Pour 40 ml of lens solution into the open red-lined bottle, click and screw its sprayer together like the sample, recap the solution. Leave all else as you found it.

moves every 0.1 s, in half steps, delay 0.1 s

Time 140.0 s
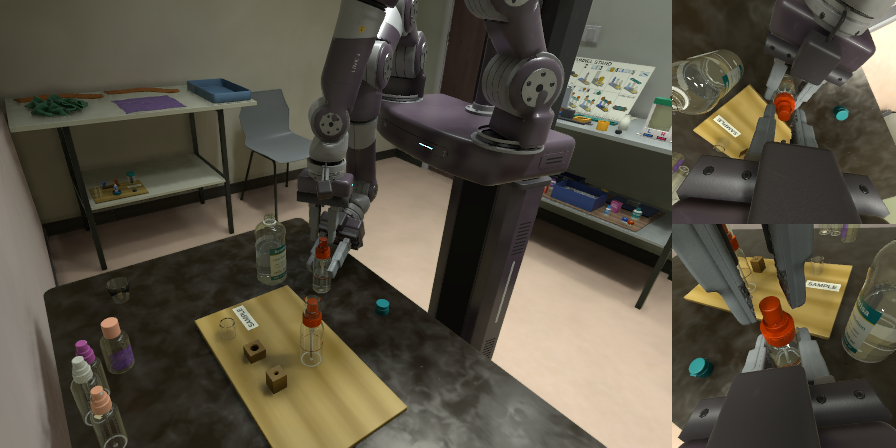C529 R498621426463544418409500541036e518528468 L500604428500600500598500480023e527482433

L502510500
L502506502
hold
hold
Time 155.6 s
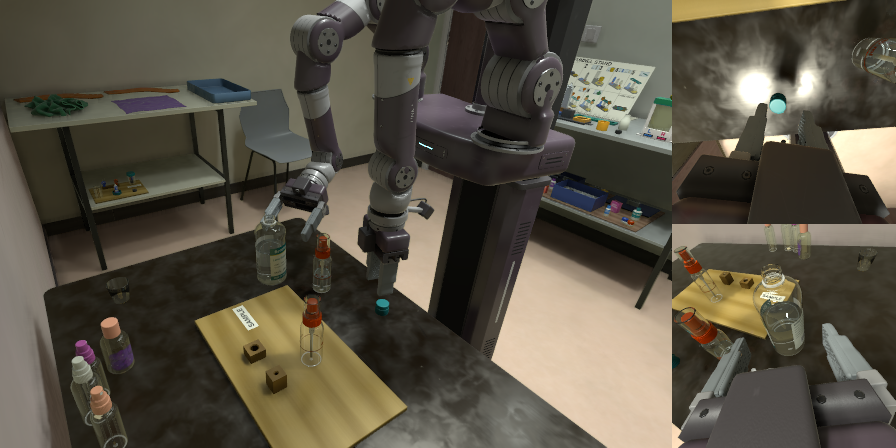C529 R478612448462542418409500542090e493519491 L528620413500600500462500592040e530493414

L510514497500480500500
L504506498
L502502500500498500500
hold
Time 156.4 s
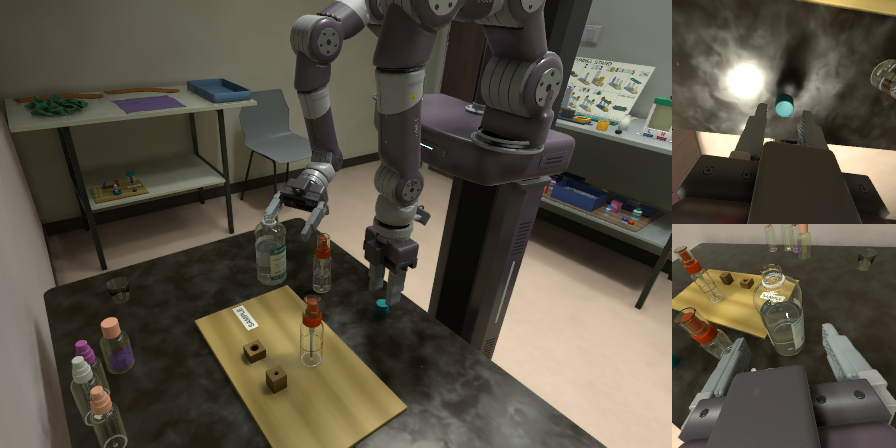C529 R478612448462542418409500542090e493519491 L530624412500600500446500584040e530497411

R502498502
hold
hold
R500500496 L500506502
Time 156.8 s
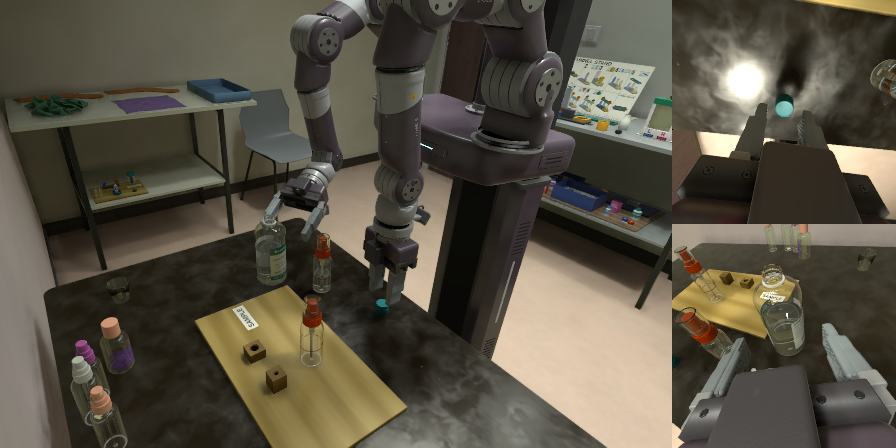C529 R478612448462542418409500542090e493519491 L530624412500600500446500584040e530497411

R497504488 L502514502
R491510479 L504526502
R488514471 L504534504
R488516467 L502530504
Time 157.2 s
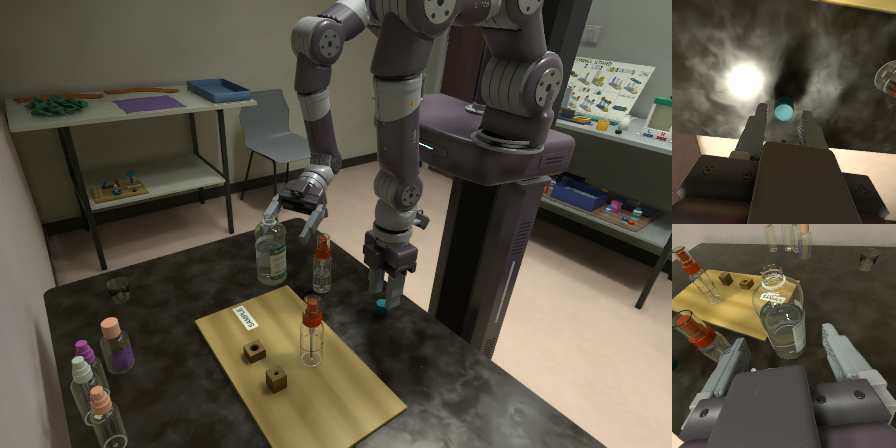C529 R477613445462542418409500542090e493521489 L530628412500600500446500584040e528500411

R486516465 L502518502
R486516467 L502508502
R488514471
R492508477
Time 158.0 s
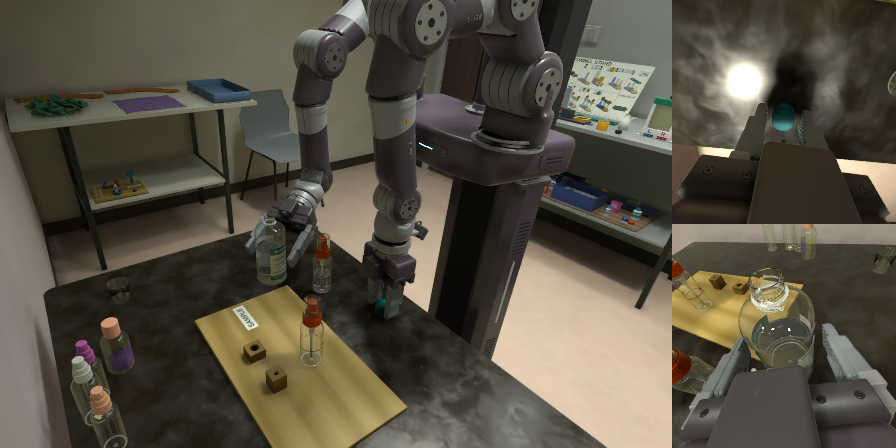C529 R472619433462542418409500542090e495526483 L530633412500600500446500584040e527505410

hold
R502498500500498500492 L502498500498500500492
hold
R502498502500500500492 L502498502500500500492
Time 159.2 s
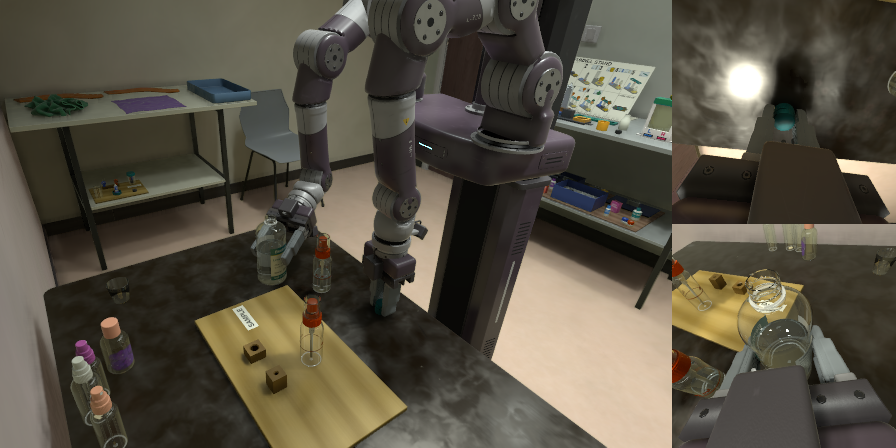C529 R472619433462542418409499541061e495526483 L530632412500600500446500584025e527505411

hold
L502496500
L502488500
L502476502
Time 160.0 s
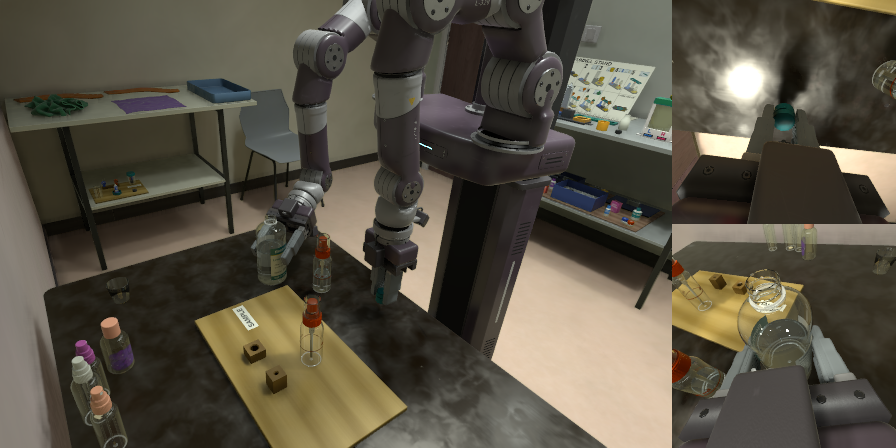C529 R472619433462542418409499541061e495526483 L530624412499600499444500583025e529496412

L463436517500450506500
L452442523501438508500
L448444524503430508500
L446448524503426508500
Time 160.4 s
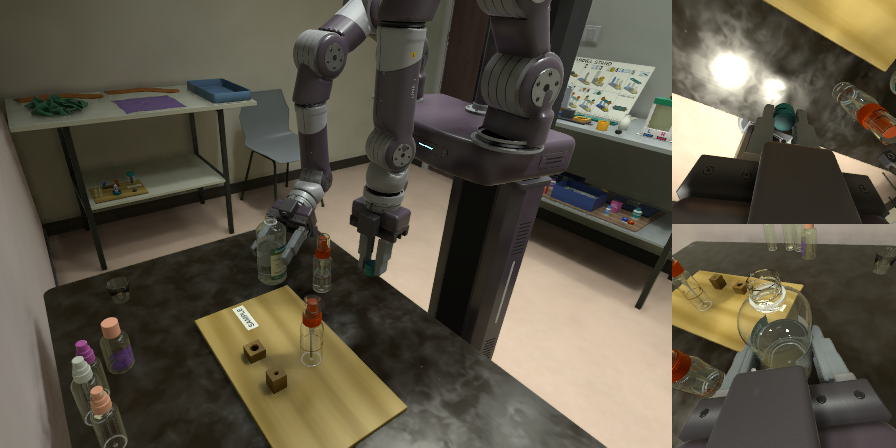C529 R472619433462542418409499541061e495526483 L522610416496600498419498558025e533483421

L444450524505426510500
L442454526505426510500e508470533
L440460528507426511500e512478533
L438466528507426511500e506486530
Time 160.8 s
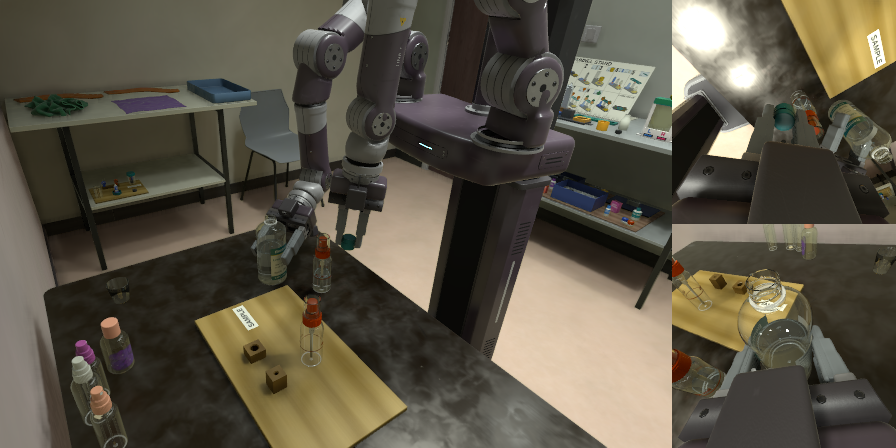C529 R472619433463542418409500541061e495526483 L510600421490599498401490506025e534475428

L436474532509426511500e494494526
L434482533513426511500e488500523
L436484532515426511500e485504519
L438484530515428509500e485506519
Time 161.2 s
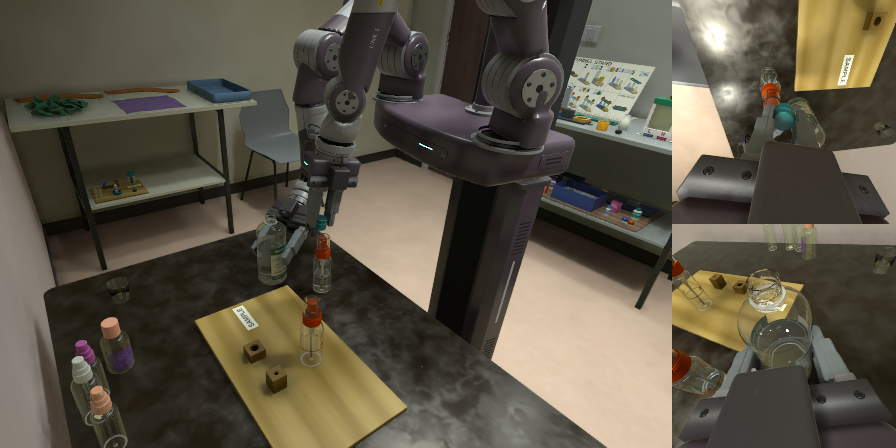C529 R472619434462542418409500541061e495526483 L496594427485599497414485451025e533473434

L438484532515428509500e485508519
L440486530515430509500e485510517
L448490524513440509500e485510513
L461494519512452507500e487510509
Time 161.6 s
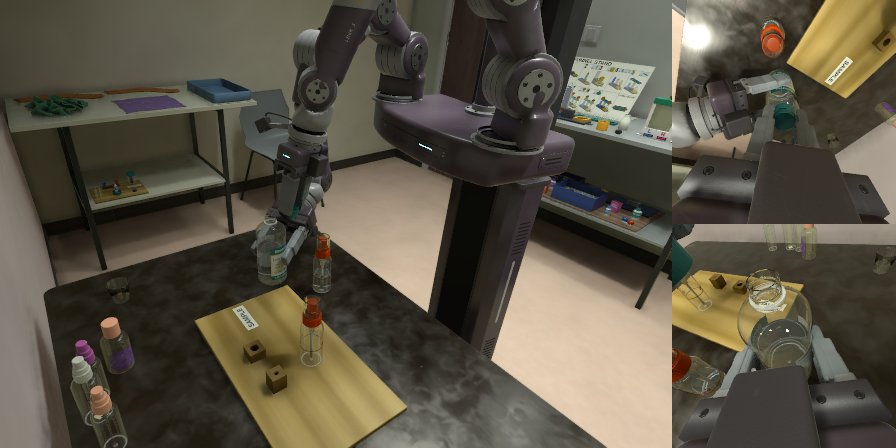C529 R472619434462542418409500541061e495526483 L482591434480598498453489413025e530475438

L475496514510468505500e490508505
L487498507506482504500e494504502
L496500504502492502500e496504502
hold
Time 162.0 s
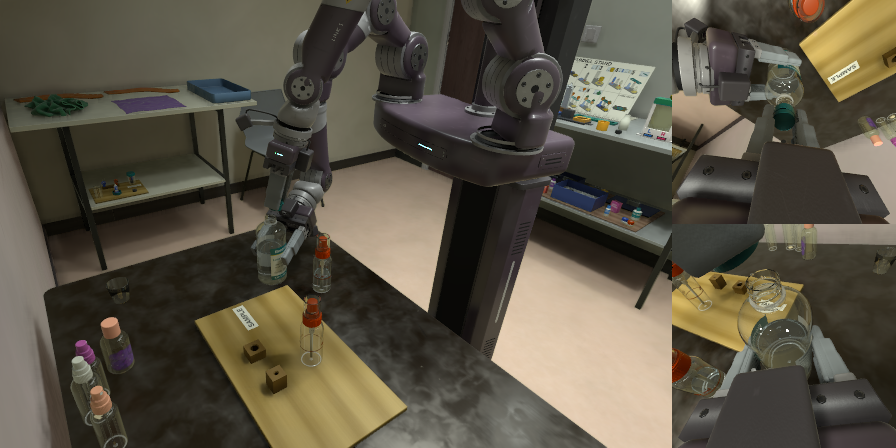C529 R472619434462542418409500541061e495526483 L475590437477597499478494403025e528476439

hold
L502498500
hold
hold
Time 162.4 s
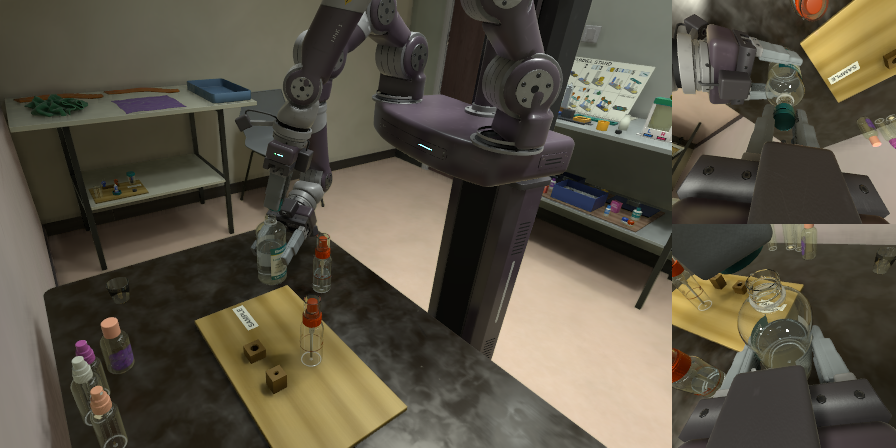C529 R472619434462542418409500541061e495526483 L475591437477597499479494403025e528477439

L498510498
L496520496
L498520498
L502514500
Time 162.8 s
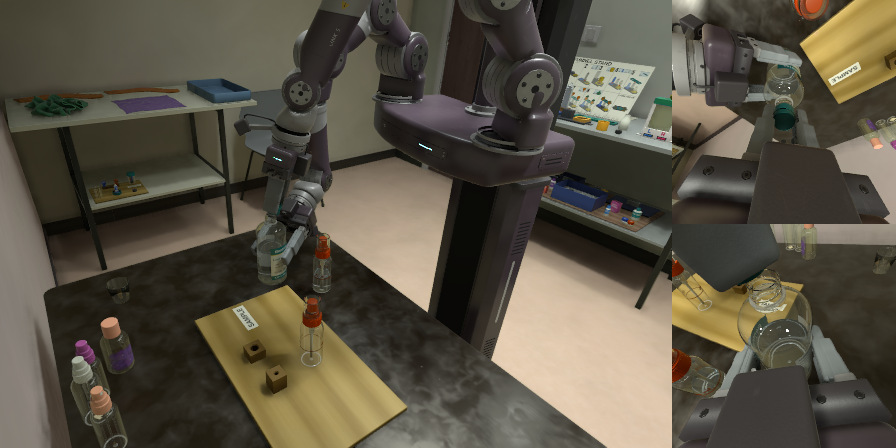C529 R472619434462542418409500541061e495526483 L474593437477597499478494403025e526479439

L500508500500500502500
L494502500
L492500499
L490502499
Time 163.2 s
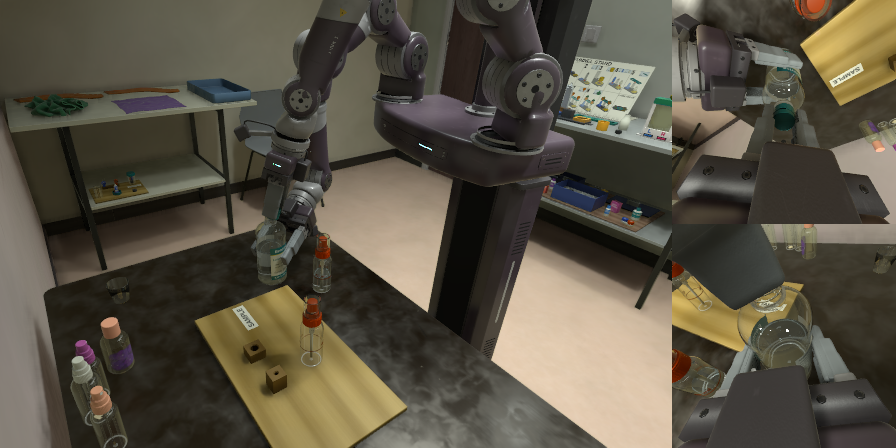C529 R472619434463543418409500541061e495526483 L474595437477597499478494403025e525480439

L496504500500500496500
L498504500501500492500
L498504500501500486500
L500506500500500478500
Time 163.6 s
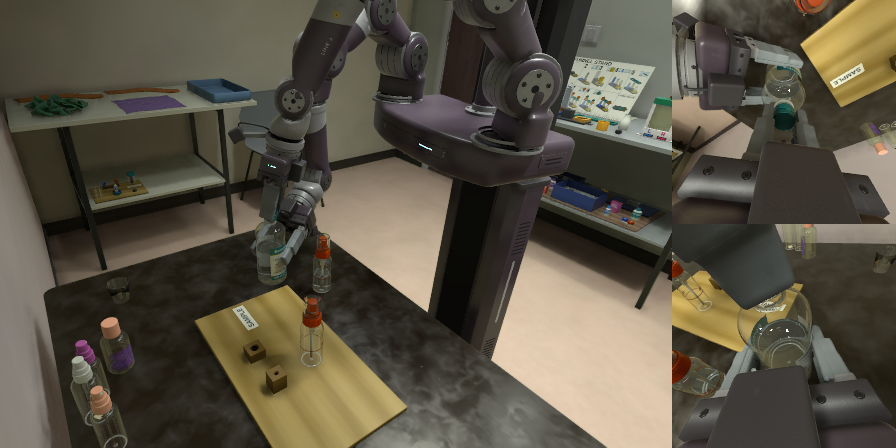C529 R472619433463543418409500541061e495526483 L473596437480598499478495403025e524482439

R502498500 L502506500500500476500
L506504498500500478500
L506504500499500486500
L506504500
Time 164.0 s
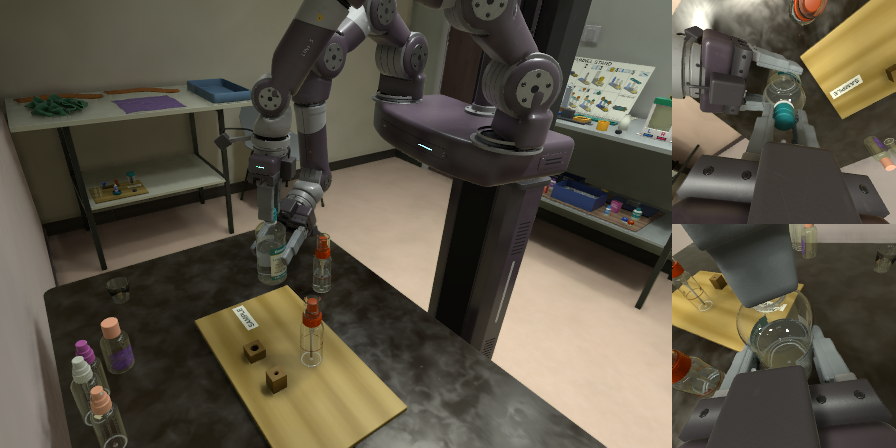C529 R472619433463543418409500541062e495526483 L473597437497600500478499403026e520485439

hold
hold
L502504500500522498490
L502506500500548498500
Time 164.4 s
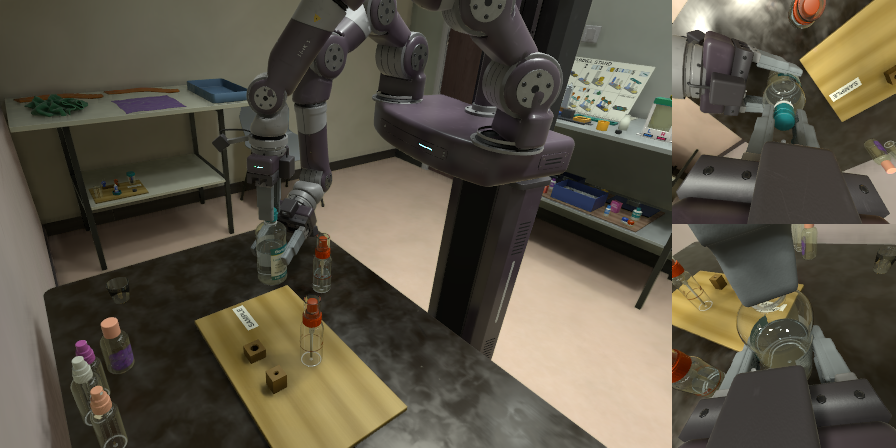C529 R472619433463542417409500541062e495526483 L473597437499600499478499403025e519486439

L502506500500574498500
L502506500498594498500
L502506498498604498500
L502506498498606500500
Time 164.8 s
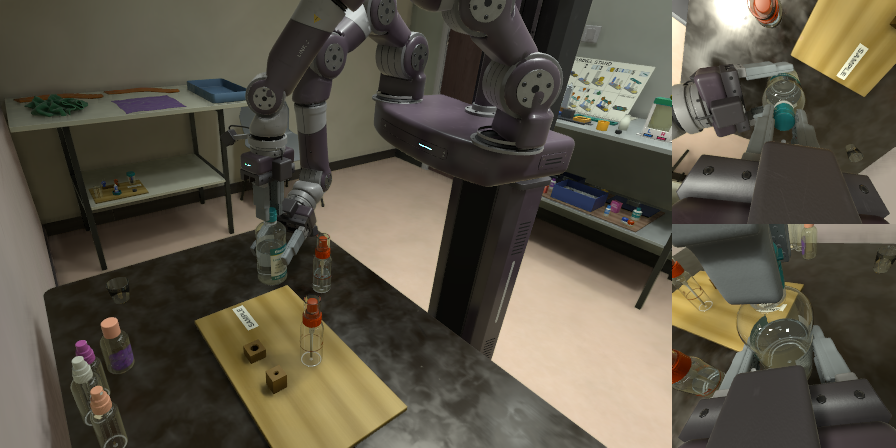C529 R472619433463543417409501541062e495526483 L473597437499600500432499427025e519486439

L500506498498606500500
L500506498498606500500
L500506498498606500500
L500506498496606500500
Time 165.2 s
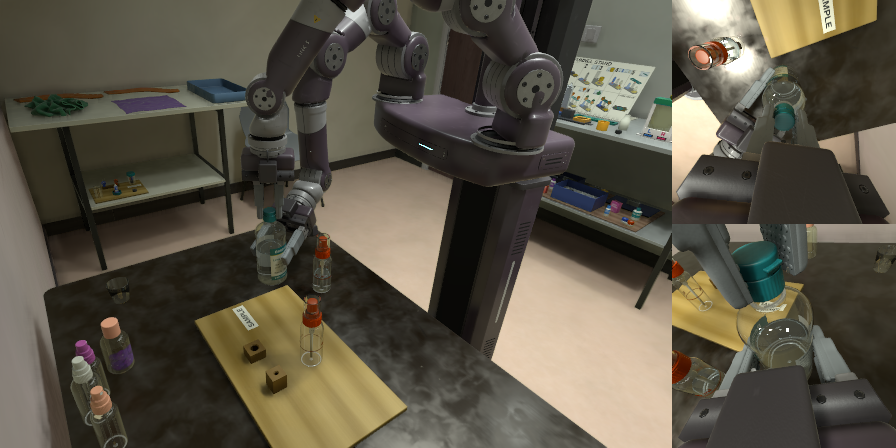C529 R472619433463543418409501541063e495526483 L473597437500600501400500498025e519486438

L498506498496606500500
L498506498498606500500
L498506498498608500500
L498506500498608502500
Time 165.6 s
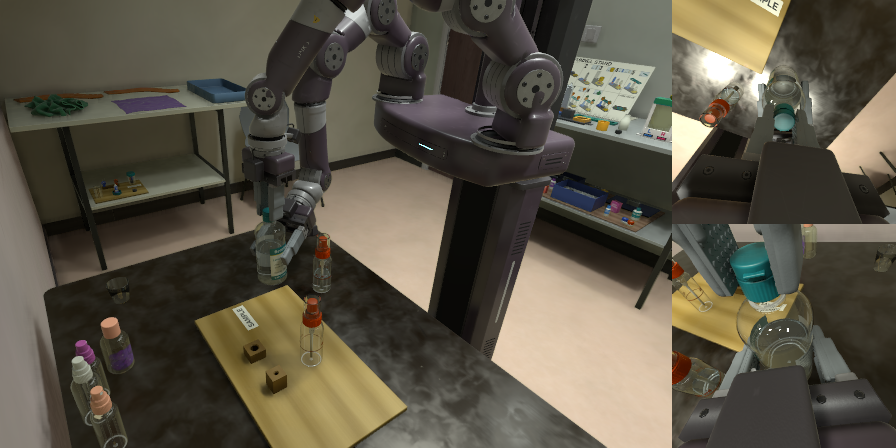C529 R472619433463543418409501542063e495526483 L473597437500600501428500570025e519487438

L498506500498606502500
L498506500496606502500
L496506500496606502500
L496506502498606502500
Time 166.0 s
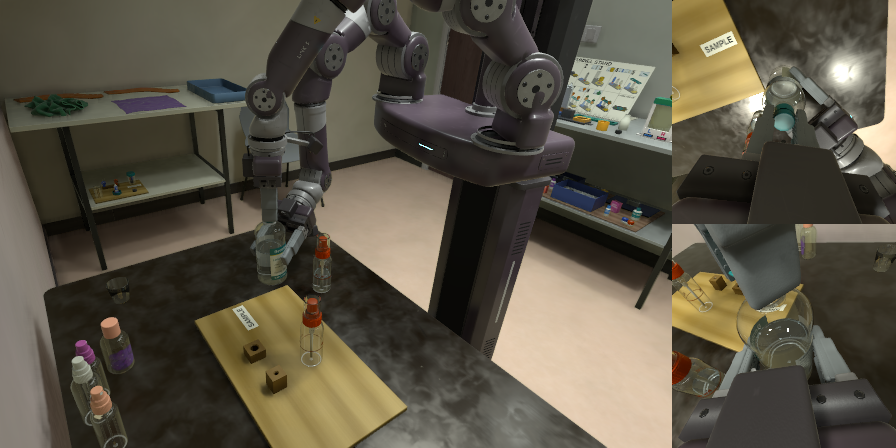C529 R472619433463542417409501542063e495526483 L473597437500600501500499600025e519487438

L496506502498606502500
L498506502498608502500
L498506502498606504500
L498506502498604504500
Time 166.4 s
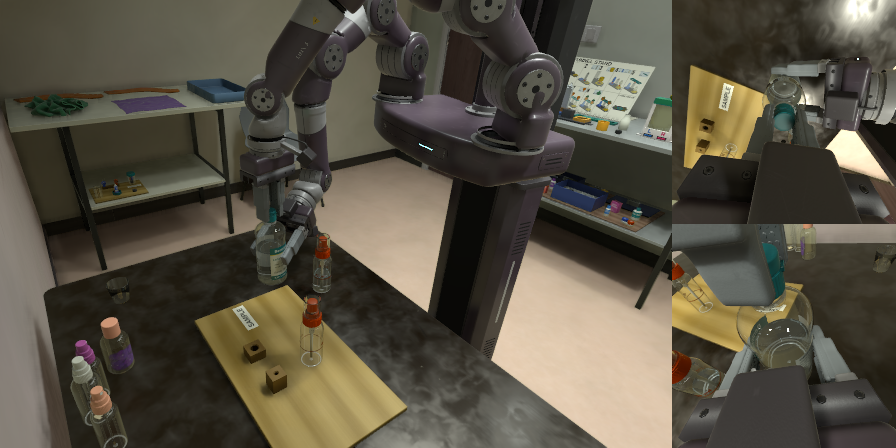C529 R472619434463542417409501542062e495526483 L473597437501600501573499569025e519487438

L498504502498608502500
L498504504498606502500
L498504504498606504500
L500504504500606504500
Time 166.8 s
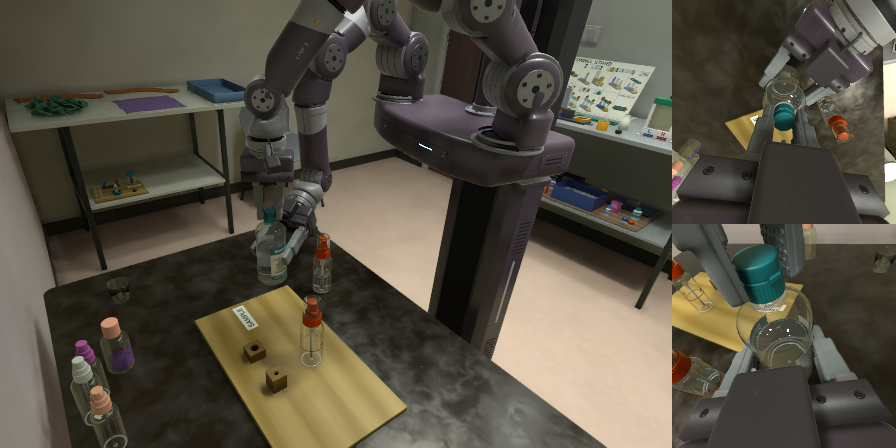C529 R472619434462542417409501542062e495526483 L473597436501600500600499496025e519487438

L500504502500606502500
L500504502500606502500
L500504502500606502500
L502504502498598502500
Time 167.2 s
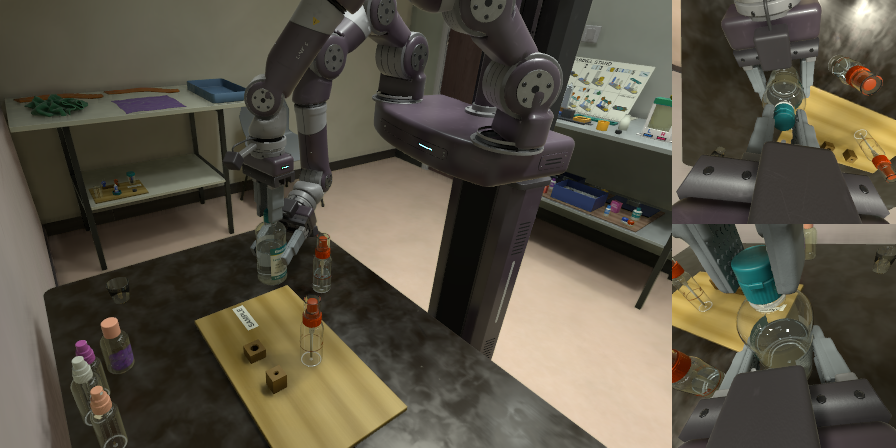C529 R472619434462542417409500542062e495526483 L473597436500600500566500425025e519487438

L502504502500562502500
hold
L502504502500504500500
hold
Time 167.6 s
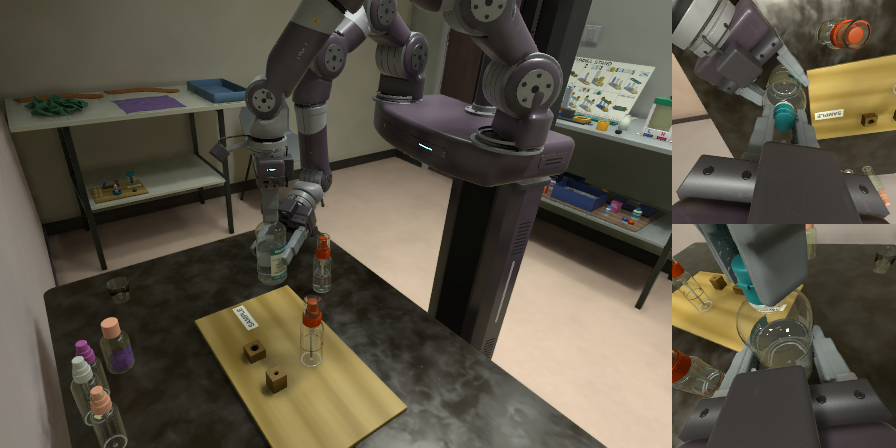C529 R472619434462542417409500541062e495526483 L473597437500600500526500403025e519487438

hold
L502504502500500502515
hold
L502504500500500500500
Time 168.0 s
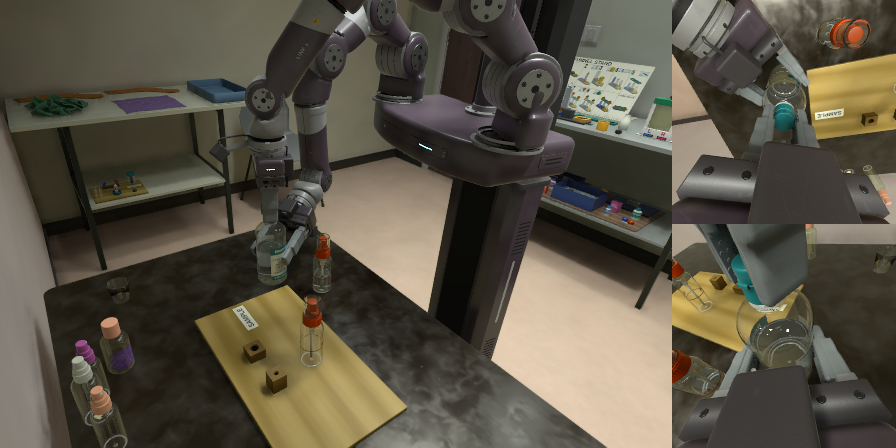C529 R472619434463542417409500541062e495526483 L473597437500600500525500403027e519487439

hold
hold
hold
L502498502500496500500
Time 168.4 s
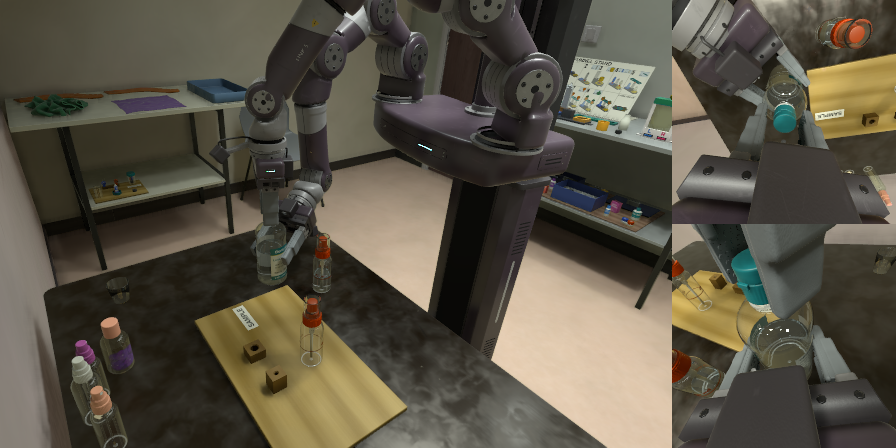C529 R472619433463542418409500541062e495526483 L473598437500600500525500403040e519487439

L502498502500478500500
L502498500500454500500
L502498500500428502500
L502498502502408502500
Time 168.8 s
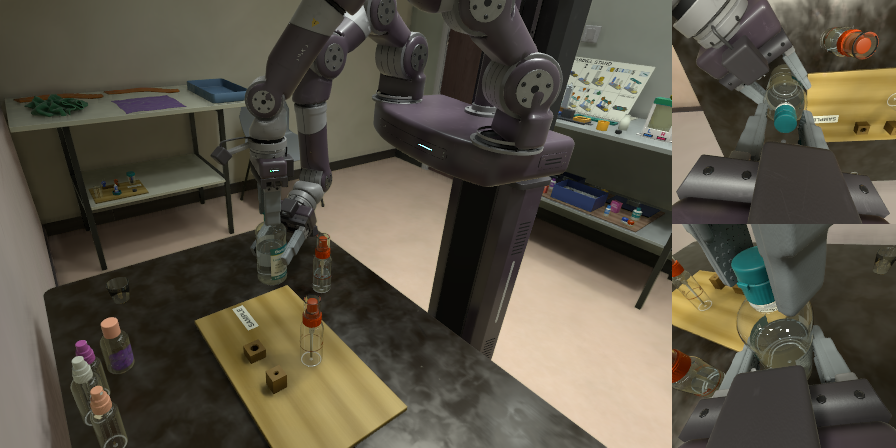C529 R472619433462542418409500541062e495526483 L473598437500600500542500409040e519487439

L502498502502398500500
L500498500502394500500
L500500500500394500500
L500500500500396500500
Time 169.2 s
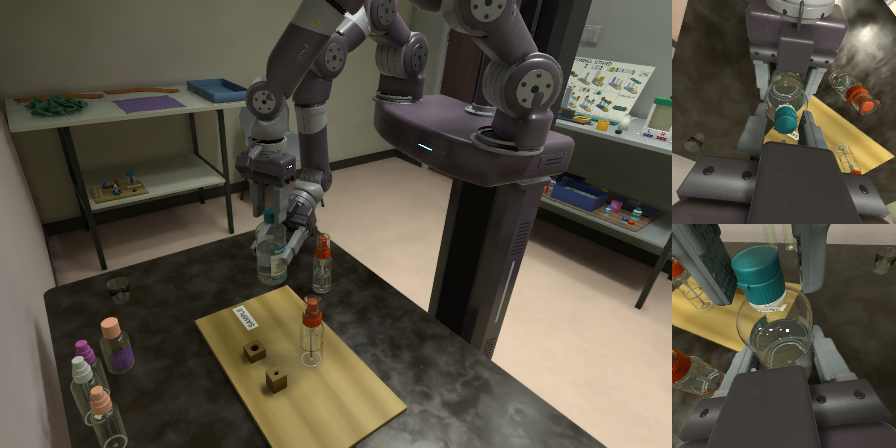C529 R472619433462542418409500541062e495526483 L473598437500600500592500462040e519487439

L502498502500396500500
L502498500502396500500
L502498500502398502500
L502498500500398502500
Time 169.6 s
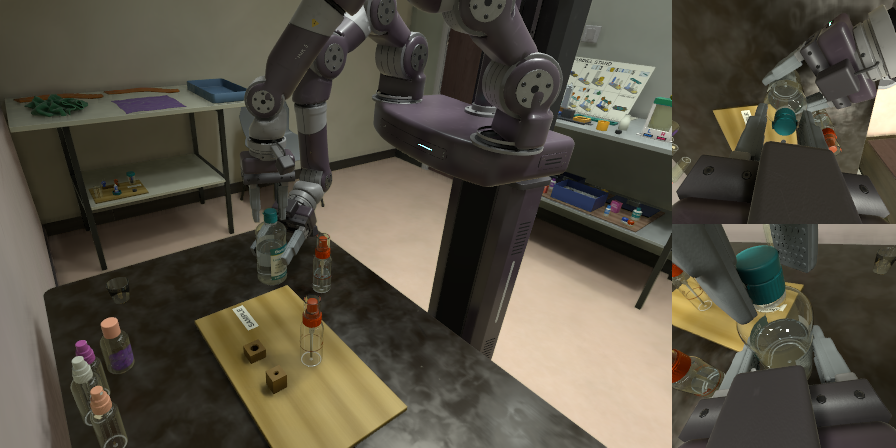C529 R472619433462542418409500541062e495526483 L473598437500600500592500539040e519488439

L502498500500396500500
L500498500502396500500
L500498500502394500500
L502500500502396500500
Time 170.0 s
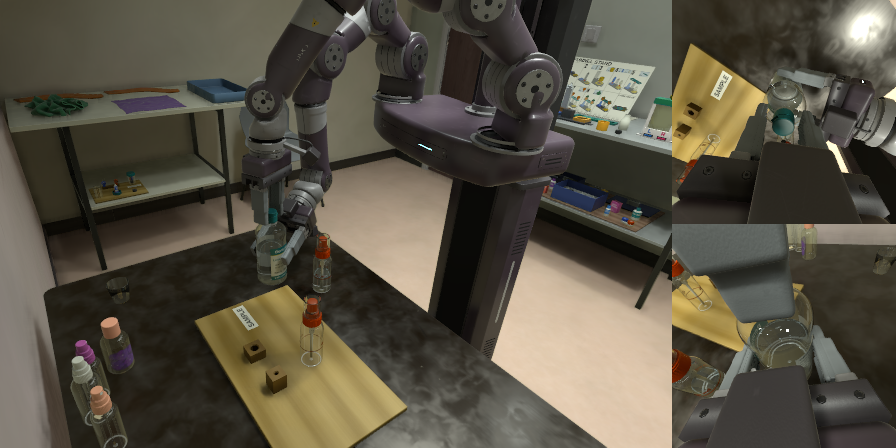C529 R472619433462542418409500541062e495526483 L472598437499600500537501593040e519488439

L504500500502398500500
L504498500500396500500
L502498500500396502500
L502498500502404502500
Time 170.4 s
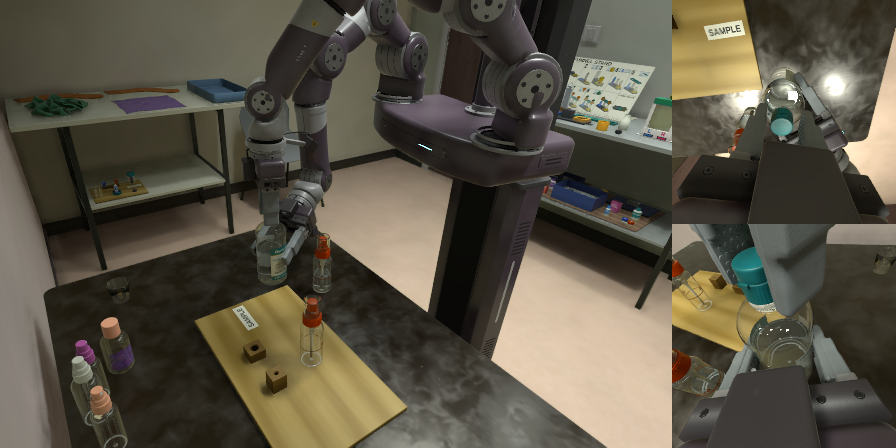C529 R472619433462542418409500541062e495526483 L473598437500600500460500591040e519488439

L502498500502440500500
L502498500500478500500
hold
hold
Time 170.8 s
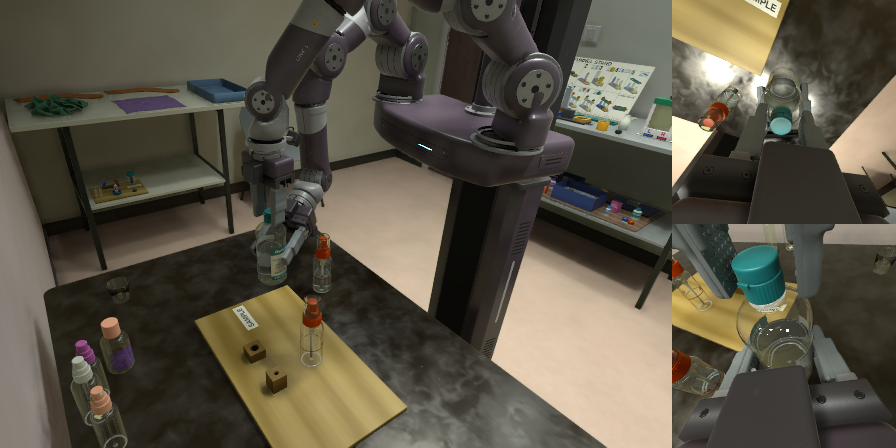C529 R472619433462542418409500541062e495526483 L473598436500600500422500563040e519488439

L502498500500502500460
hold
hold
hold
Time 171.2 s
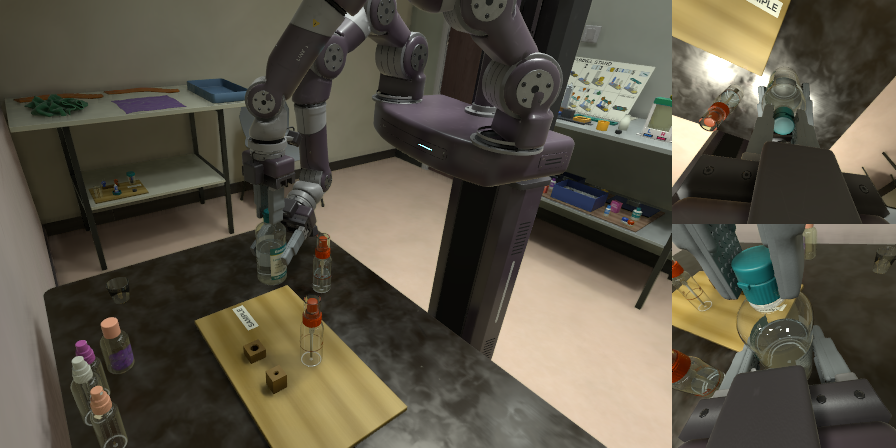C529 R472619434462542418409500541063e495526483 L473598436500600500423500563026e519488439

hold
hold
hold
hold
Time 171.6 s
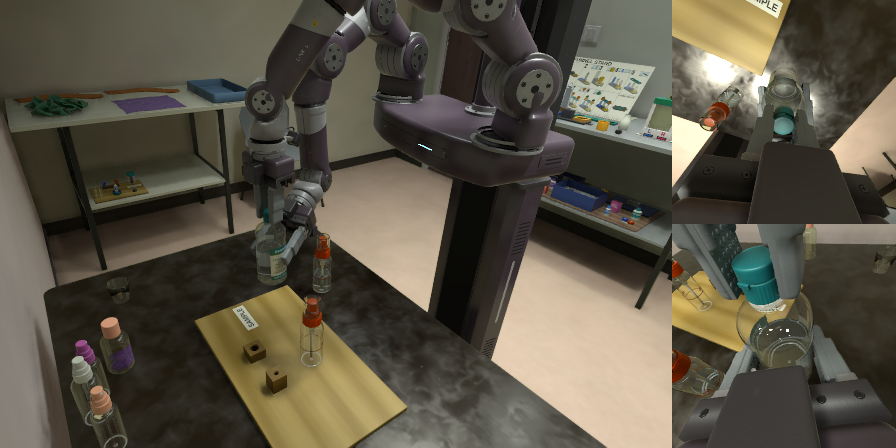C529 R472619434462542418409500541062e495526483 L473598436500600500423500564026e519488439

L500498502500504502500
L498498502500522502500
L498498502500544500500
L498498502500572500500
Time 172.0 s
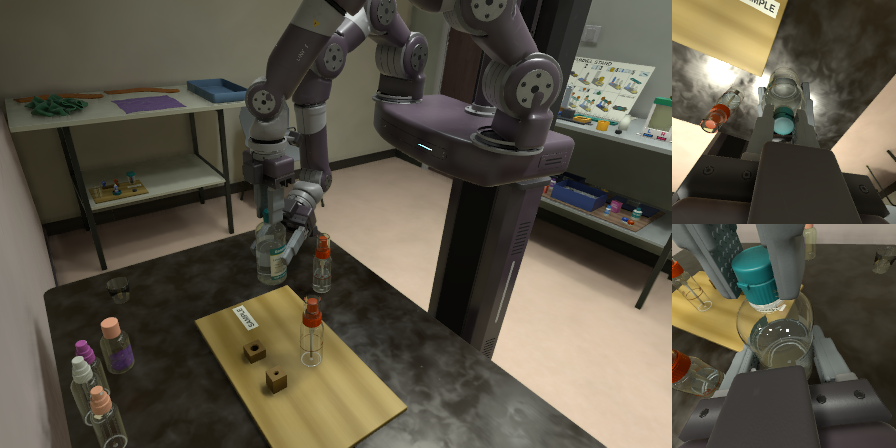C529 R472619434462542418409500542062e495526483 L473598436500600499427500569026e519488439

L500498502500594502500
L500498502500602502500
L500498502498602500500
L500498502498604500500
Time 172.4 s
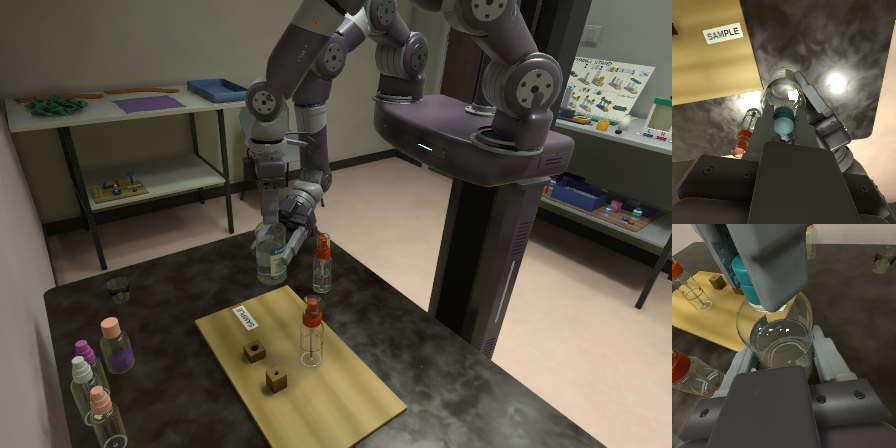C529 R472619434462542418409500542062e495526483 L473598437500600500483500599026e519488439

L500498502498606500500
L500498500498604500500
L500498500498602500500
L500498500498604500500
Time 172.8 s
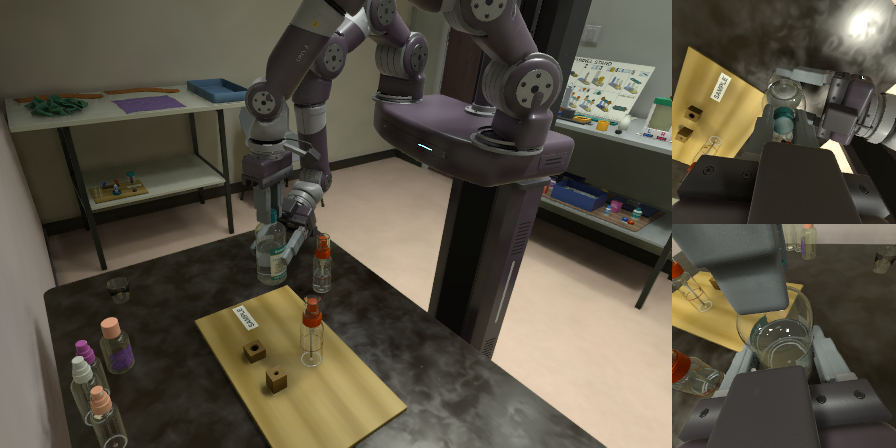C529 R472619433462542417409500542062e495526483 L473598437500600500557500582026e519488439

L500498500498604502500
L500498502498604502500
L500498502498604502500
L500498500498606502500
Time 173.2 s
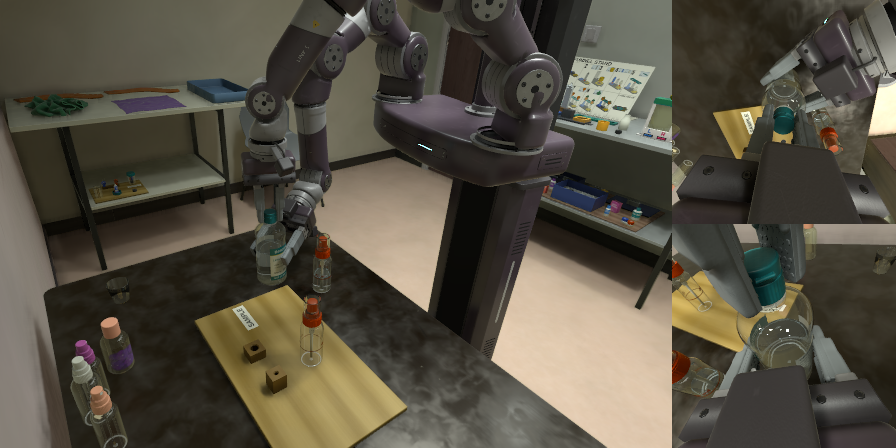C529 R472619433462542417409500542062e495526483 L473598437500600501598500518026e519488438

L500498500498604502500
L500498500498602502500
L498498500498604502500
L498498500498604502500
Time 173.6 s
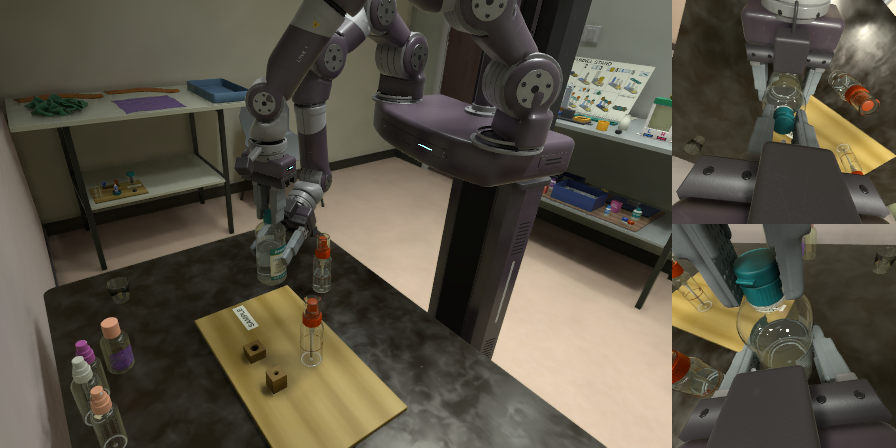C529 R472619433462542417409500541062e495526483 L473598437500600501582500443026e519488438

L498498500498598502500
L498498500498560502500
hold
L500498502500506502500
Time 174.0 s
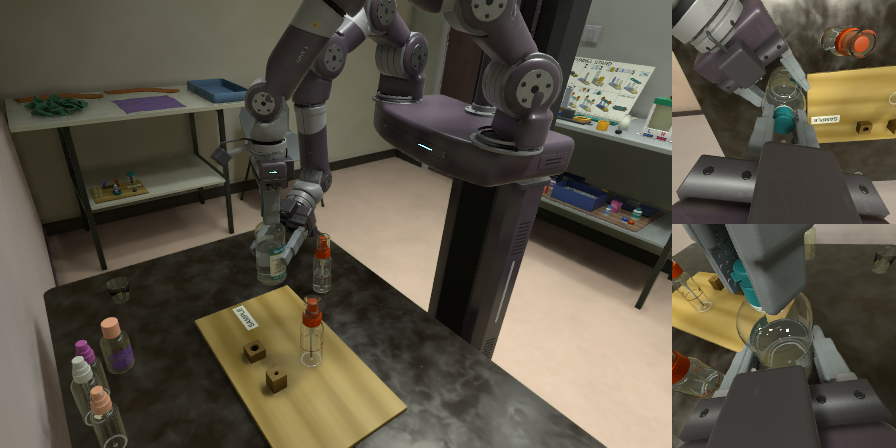C529 R471619433462542418409500542062e495526483 L473599437501600500532500405026e519488439

hold
hold
L500498500500510502500
L500498500500516502500
